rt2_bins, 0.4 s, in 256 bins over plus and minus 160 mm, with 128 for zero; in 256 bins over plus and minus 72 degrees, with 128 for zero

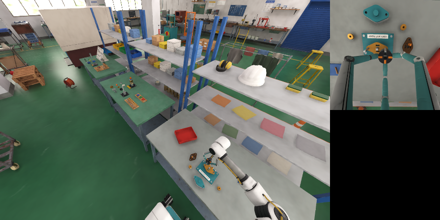R 563 42 1013, 0 0 -100, 53 85 1, 35, tips 0 -28 199, 26 15 200, -12 8 196. Base. Camera 38 53 1986, 50 50 -71, 71 -71 0

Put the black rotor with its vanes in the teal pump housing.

0 128 112 106 128 128 128 225 128 128 128 128 128 128 128 128 128 128 128 128
